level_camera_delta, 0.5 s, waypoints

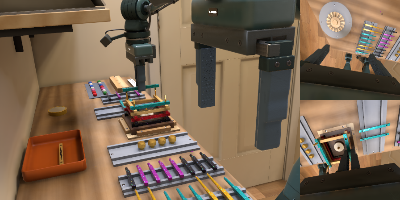R -38 225 796, 0 100 0, -30 0 95, 7. L 82 120 298, 0 100 0, -28 0 96, 110. Base. Camera 322, -2 32 95, 100 6 0

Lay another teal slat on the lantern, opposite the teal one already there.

R500513500500500500493 L500500500 B500500500
